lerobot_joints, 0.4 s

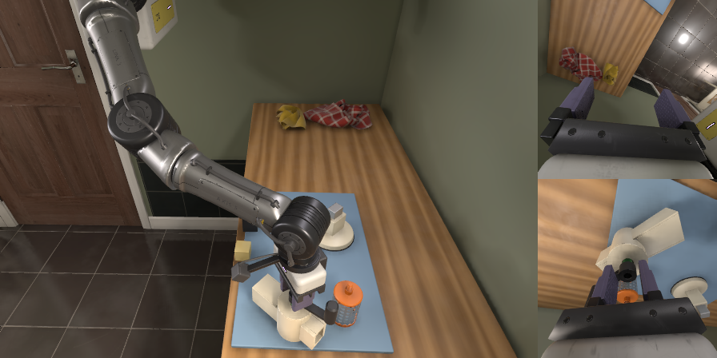R joints 32 55 -21 45 59 -80 -52, 456 -699 131, 0 1 -100, -44 90 0, 35. L joints 94 16 -66 92 -82 106 5, 495 1 560, -2 -15 -99, -96 -28 7, 94. Torso joints 545. Camera 412 -1063 679, -1 79 -61, 100 2 0
{"right_j1.pos": 31.8, "right_j2.pos": 54.9, "right_j3.pos": -20.9, "right_j4.pos": 44.6, "right_j5.pos": 58.6, "right_j6.pos": -79.9, "right_j7.pos": -52.4, "right_grip.pos": 37, "left_j1.pos": 94.1, "left_j2.pos": 15.9, "left_j3.pos": -66.2, "left_j4.pos": 91.7, "left_j5.pos": -81.6, "left_j6.pos": 106.3, "left_j7.pos": 5.3, "left_grip.pos": 100, "t1.pos": 544.9}

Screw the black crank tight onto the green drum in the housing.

{"right_j1.pos": 31.9, "right_j2.pos": 54.9, "right_j3.pos": -20.9, "right_j4.pos": 44.6, "right_j5.pos": 58.6, "right_j6.pos": -79.9, "right_j7.pos": -52.4, "right_grip.pos": 0, "left_j1.pos": 94.1, "left_j2.pos": 15.9, "left_j3.pos": -66.2, "left_j4.pos": 91.7, "left_j5.pos": -81.6, "left_j6.pos": 106.3, "left_j7.pos": 5.3, "left_grip.pos": 100, "t1.pos": 545.0}
